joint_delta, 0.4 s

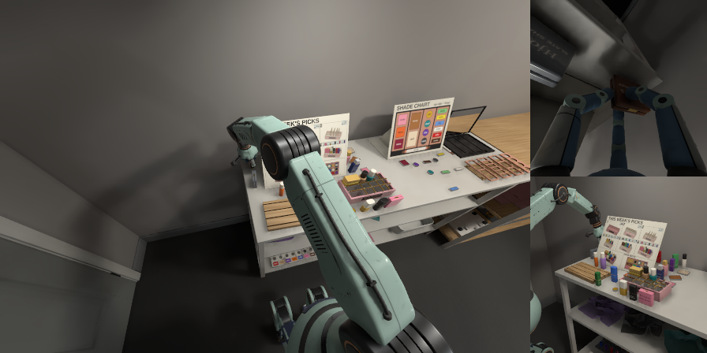R joints -13 53 58 -20 48 17, 685 101 53, 26 -17 -95, 96 15 24, 22, tips 0 -17 148, 17 10 147, -17 9 148. Torso joints 249. Base. Camera 48 191 693, 62 -16 -77, -25 -97 0

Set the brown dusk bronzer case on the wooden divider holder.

R500498502500500500482t500509495i488493493m512494493
